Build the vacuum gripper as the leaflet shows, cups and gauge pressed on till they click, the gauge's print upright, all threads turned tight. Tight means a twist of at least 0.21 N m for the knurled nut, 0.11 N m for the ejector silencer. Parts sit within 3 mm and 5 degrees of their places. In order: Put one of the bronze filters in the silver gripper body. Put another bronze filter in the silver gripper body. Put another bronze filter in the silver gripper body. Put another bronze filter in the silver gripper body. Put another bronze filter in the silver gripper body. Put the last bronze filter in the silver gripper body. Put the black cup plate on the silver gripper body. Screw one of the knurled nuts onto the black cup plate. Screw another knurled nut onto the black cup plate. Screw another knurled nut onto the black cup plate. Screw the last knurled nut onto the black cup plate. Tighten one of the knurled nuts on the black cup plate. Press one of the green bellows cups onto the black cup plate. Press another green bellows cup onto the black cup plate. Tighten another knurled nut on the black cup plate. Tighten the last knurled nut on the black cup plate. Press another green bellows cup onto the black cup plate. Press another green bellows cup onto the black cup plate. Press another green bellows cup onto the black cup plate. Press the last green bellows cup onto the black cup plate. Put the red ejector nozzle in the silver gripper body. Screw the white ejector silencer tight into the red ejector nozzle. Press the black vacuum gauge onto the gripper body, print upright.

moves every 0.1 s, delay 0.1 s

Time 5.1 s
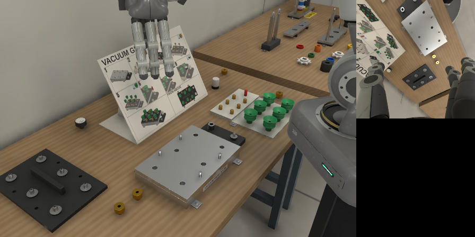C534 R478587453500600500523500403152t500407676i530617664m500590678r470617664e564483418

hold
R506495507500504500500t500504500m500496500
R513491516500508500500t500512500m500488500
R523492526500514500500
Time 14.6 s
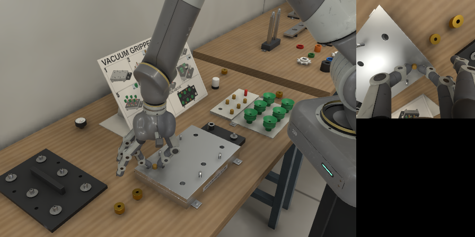C534 R480659432495600500401495486016t500477675i530594676m500516678r470594676e526503413

R513479515t500496500i500517490r500517490
R523484528i500516489r500516489
R531491540500500499500i500514490r500514490
R536496546i500511492r500511492
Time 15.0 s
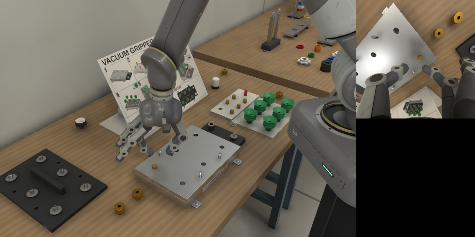C534 R486651438495600500401495486034t500470675i530613666m500527678r470613666e534497415

R538498548
R539499549500501499500i500502498r500502498
R539500550501501498500
R539501549i500502498r500502498
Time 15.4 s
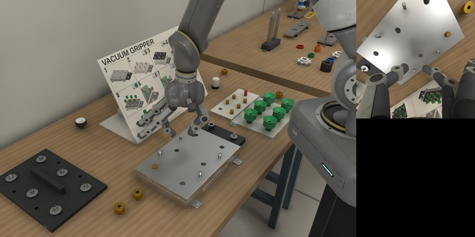C534 R503649459495600499401495487034t500470675i530623658m500528678r470623658e543494428

R539500549500500499500i500503497r500503497
R540500549500500499500
R540500549
R539501549501501498500
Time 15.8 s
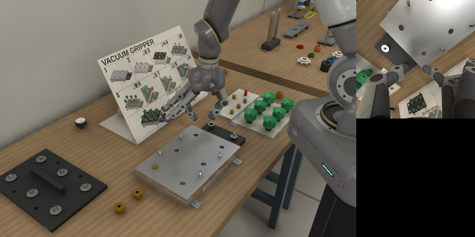C534 R520650481497600500401497486034t500470675i530622659m500528678r470622659e551495440

R538502549
R537505547
R534509541
R528513535500500499500
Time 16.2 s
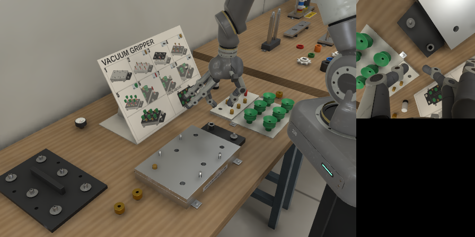C534 R538651503499600500401499487034t500470675i530622659m500528678r470622659e559499452

R519515525
R511515515
R505509506
R502502501
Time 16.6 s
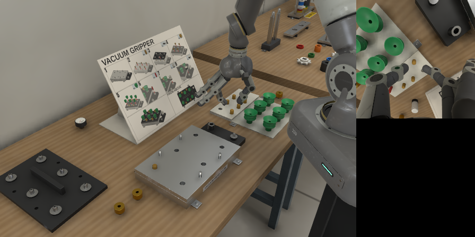C534 R547657515499600499401499487034t500470675i530622659m500528678r470622659e562506462

R500499500
hold
R500501500t500503500i500502498m500496500r500502498
R500507500t500504500m500495500
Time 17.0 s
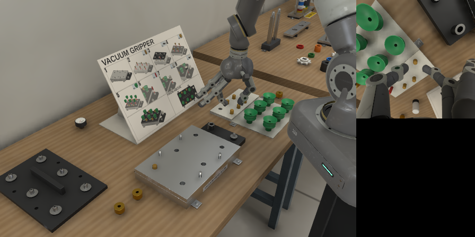C534 R547658515499600500401499487034t500470675i530622659m500528678r470622659e562506463

R500513500501500499500
R500515500t500504500i500503497m500495500r500503497
R499514499t500504500m500495500
R499511500t500504500m500495500
